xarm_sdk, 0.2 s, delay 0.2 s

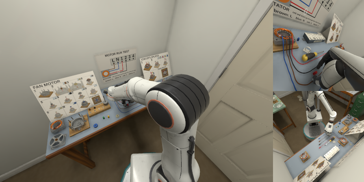R 559 219 31, 3 -2 -100, 86 -51 4, 16, tips 22 40 177, 22 92 179, 9 62 105, -14 57 94, -30 55 84. Base. Head -1 42. Camera 25 155 664, 74 -2 -67, -2 -100 0
arm.set_servo_cartesian([559.3, 218.8, 31.4, 177.9, 0.3, 59.2])
arm.set_gripper_position(100)
arm.move_thumb(21.6, 39.7, 176.8)
arm.move_index(22.1, 92.4, 178.8)
arm.move_middle(8.5, 61.7, 104.9)
arm.move_ring(-13.9, 57.1, 94.0)
arm.move_little(-30.0, 55.2, 84.4)
base.move(0.0, 0.0, 0.0)
head.move(-1.4, 42.1)

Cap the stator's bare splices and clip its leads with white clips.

arm.set_servo_cartesian([559.2, 218.4, 25.7, 177.8, 0.2, 59.2])
arm.set_gripper_position(18)
arm.move_thumb(21.7, 47.6, 176.8)
arm.move_index(23.3, 79.4, 178.9)
arm.move_middle(8.4, 61.9, 105.3)
arm.move_ring(-14.0, 57.4, 94.1)
arm.move_little(-29.6, 55.2, 84.3)
